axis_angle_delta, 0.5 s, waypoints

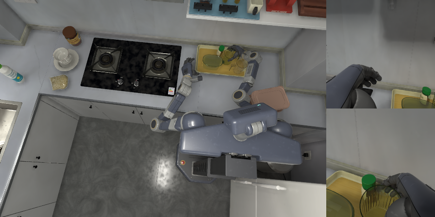R 728 -67 102, 3 54 -84, 100 3 5, 80, tips 15 1 125, 21 97 125, 4 96 125, -13 93 122, -27 94 107. L 516 199 254, 55 -50 -67, -82 -45 -35, 85, tips 15 3 124, 21 -96 125, 4 -97 125, -12 -98 122, -27 -96 107. Base. Camera -155 309 1422, 29 6 -95, 10 -99 -3

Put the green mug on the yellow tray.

right position: 0.0 0.0 -0.6; gripper: 8.2; thumb: 0.0 -0.1 0.0; index: 0.0 0.1 0.0; middle: 0.0 0.2 0.0; ring: 0.0 0.2 0.0; little: 0.0 0.1 -0.1
left gripper: 8.4; thumb: 0.0 0.0 0.0; index: 0.0 0.0 0.1; middle: 0.0 -0.1 0.0; ring: 0.0 0.0 0.0; little: 0.0 -0.1 -0.1
base: 0.0 0.0 0.0
